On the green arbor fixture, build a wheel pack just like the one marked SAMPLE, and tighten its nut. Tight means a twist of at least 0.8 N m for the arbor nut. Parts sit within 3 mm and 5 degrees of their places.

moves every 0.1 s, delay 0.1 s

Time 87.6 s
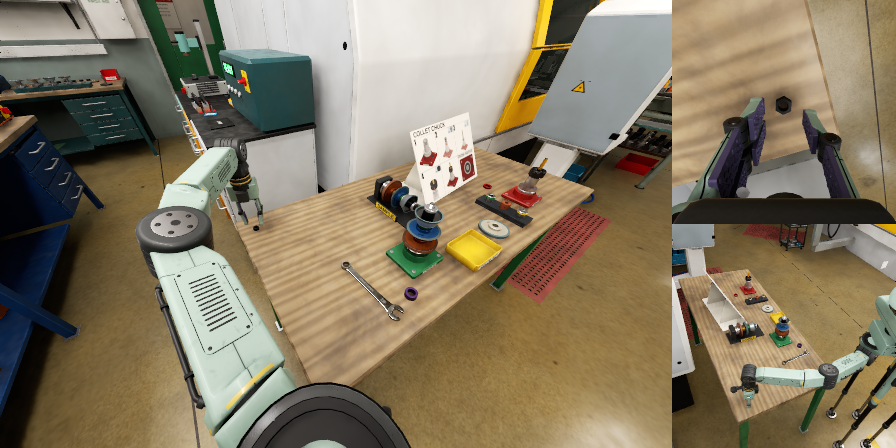C540 R426626403500600500402501478039e436564312 E493541

hold
R501503500499502501491
R502506499499504501500
R503511499499504500500
R501513499500503500500
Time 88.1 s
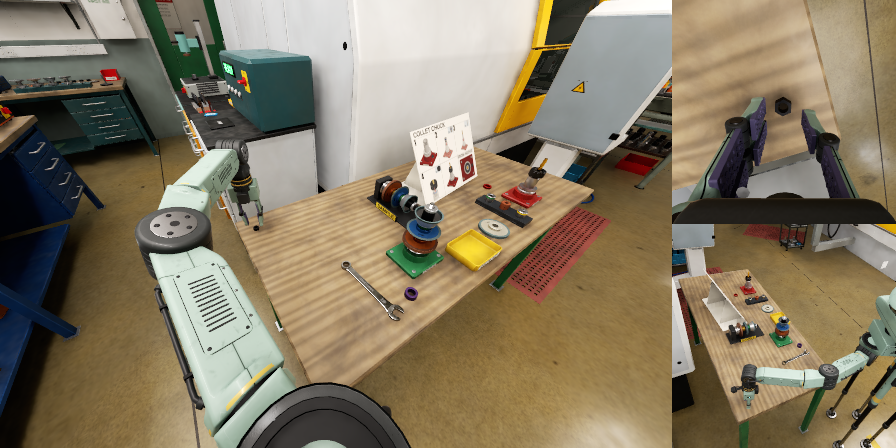C540 R426627402499600500402499482031e436565313 E493541

R501512499500502500500
R500509500500501500483
R500505500
R500503500
R500501500
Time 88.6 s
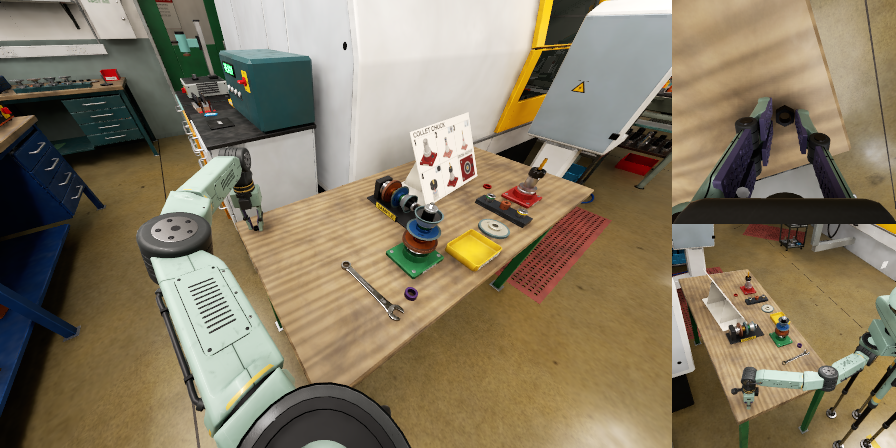C540 R426632402500600499401500484019e435567312 E493541

hold
hold
R500499500500500500494
R500490500
R502478500
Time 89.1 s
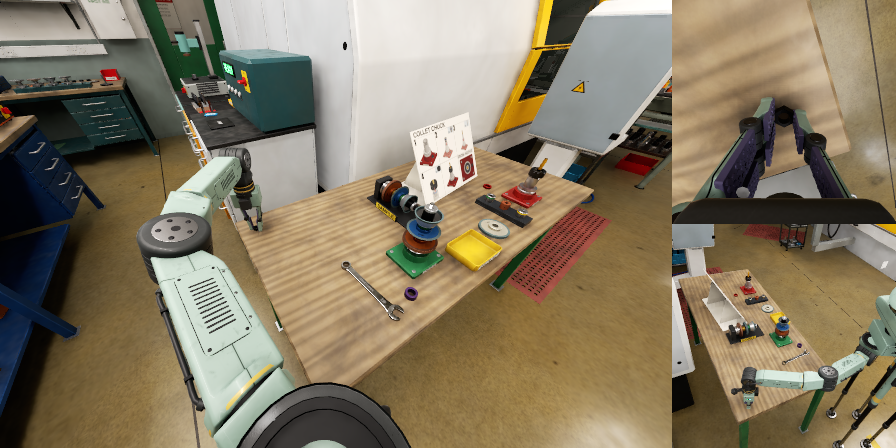C540 R427631402500600499401500484018e435566312 E493541

R509464498500497500500
R518457496500494500500
R530457493500492500500
R539460490500491500500
R544466488499490500500
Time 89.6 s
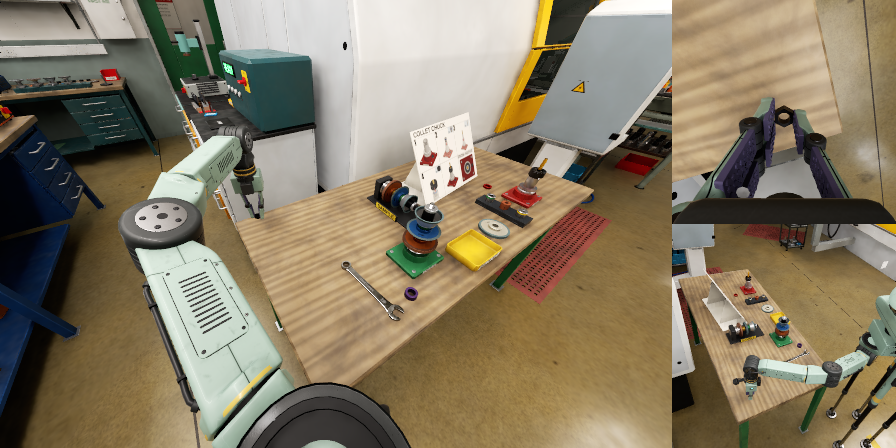C540 R436613400499600500403499476018e435554309 E493541

R548469487499490499500
R551473487499489499500
R551475487500489499500
R552476487500489499500e506488500
R552478487500490499500e507492503
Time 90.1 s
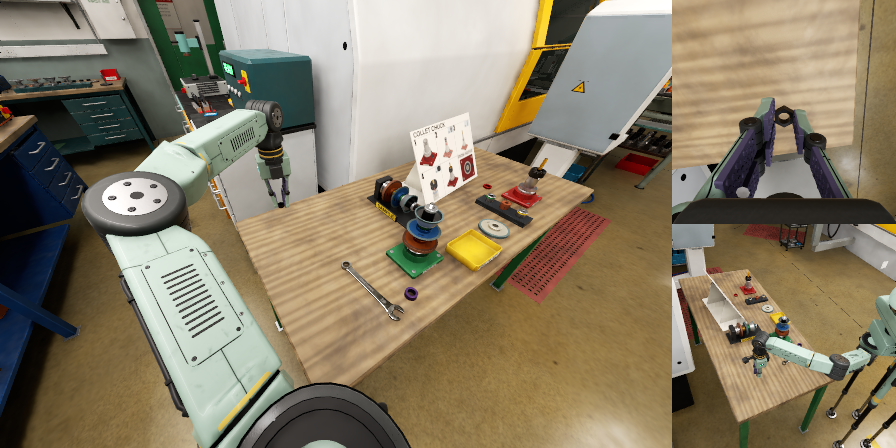C540 R461598393499600500409499458018e438544306 E493541

R553481488499490500500e508499507
R554481487499489500500e512496509
R553482487499489500500
R555482486500489499500e516493510
R553484486500489499500e516499513
